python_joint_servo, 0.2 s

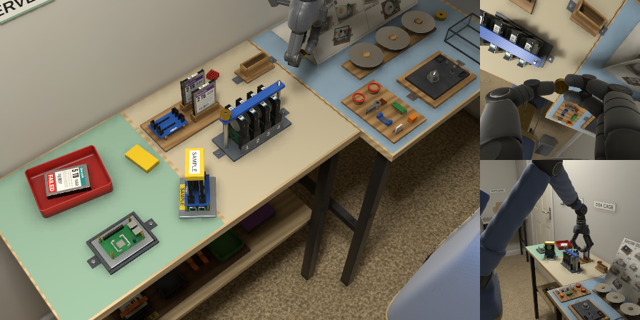R joints 146 11 -135 107 -45 44 -120, 700 -13 176, 0 0 -100, 51 -86 0, 14, tips 0 -19 158, 15 17 160, -15 17 160. Torso joints 443. Camera -95 732 1170, 50 -36 -79, -58 -81 0
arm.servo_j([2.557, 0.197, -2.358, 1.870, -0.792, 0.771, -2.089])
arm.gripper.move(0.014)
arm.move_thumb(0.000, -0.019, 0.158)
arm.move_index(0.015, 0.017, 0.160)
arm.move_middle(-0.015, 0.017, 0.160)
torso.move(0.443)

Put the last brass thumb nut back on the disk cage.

arm.servo_j([2.535, 0.181, -2.302, 1.842, -0.835, 0.780, -2.472])
arm.gripper.move(0.000)
arm.move_thumb(0.000, -0.007, 0.151)
arm.move_index(0.015, 0.004, 0.153)
arm.move_middle(-0.015, 0.005, 0.153)
torso.move(0.444)
